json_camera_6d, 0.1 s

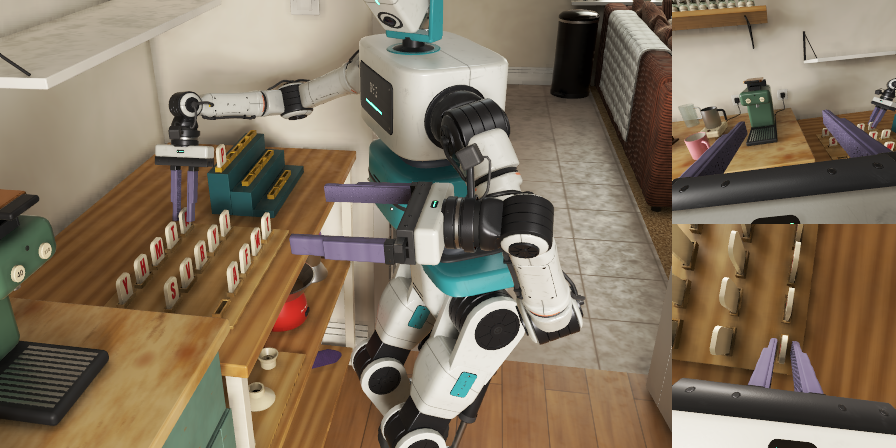R -359 -19 1636, -4 99 11, -98 -6 20, 24. L -23 -9 895, -95 -4 31, 29 -49 83, 128. Base. Camera 760, -3 -89 -45
{"right": {"position": [-0.359, -0.019, 1.636], "rotation": [-0.203, 0.101, -0.974, -0.978, -0.061, 0.198], "gripper": 0.024}, "left": {"position": [-0.023, -0.009, 0.895], "rotation": [-0.113, -0.873, -0.474, 0.288, -0.485, 0.826], "gripper": 0.128}, "base": [0.000, 0.000, 0.000]}

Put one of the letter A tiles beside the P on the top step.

{"right": {"position": [-0.359, -0.019, 1.636], "rotation": [-0.204, 0.100, -0.974, -0.978, -0.062, 0.198], "gripper": 0.000}, "left": {"position": [-0.023, -0.009, 0.895], "rotation": [-0.113, -0.873, -0.474, 0.288, -0.485, 0.826], "gripper": 0.128}, "base": [0.000, 0.000, 0.000]}
